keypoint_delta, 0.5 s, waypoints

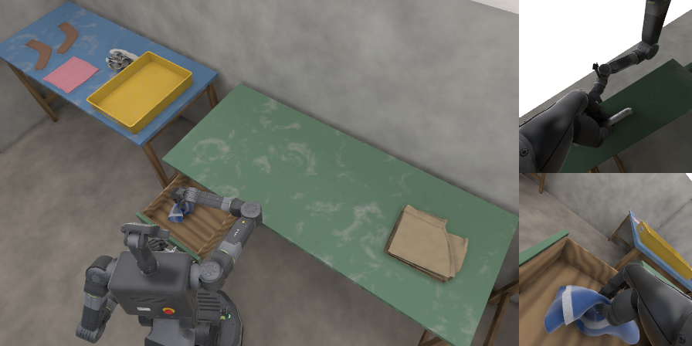R -517 1664 929, -15 99 7, -78 -16 61, 5, tips 13 29 124, 22 50 126, 5 49 127, -13 49 123, -27 49 109. L -580 1743 727, 70 34 63, -25 94 -23, 0, tips 15 -39 123, 22 -49 125, 5 -44 121, -12 -47 121, -27 -46 108. Base. Camera 2458, -5 83 55, 100 6 0

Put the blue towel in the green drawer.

R544524468481497513490496507t507543479i496475487m500486492r501498499l499500500 L500499500499501500499501500t501468484i497520490m500503499r500500500l499502499 B500500500
